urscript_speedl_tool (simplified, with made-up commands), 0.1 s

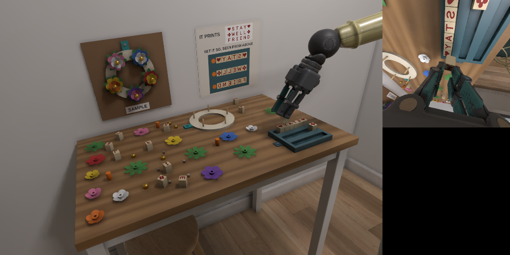R 276 350 741, -50 86 -9, 20 1 -98, 19. Base. Camera 1235, -4 46 89, 100 9 0

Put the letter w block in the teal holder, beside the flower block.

speedl(in_tool([0.166, 0.053, -0.082, -0.21, -0.03, -0.33]), a=5)
rq_move(230)
set_base([0.000, 0.000, 0.00])
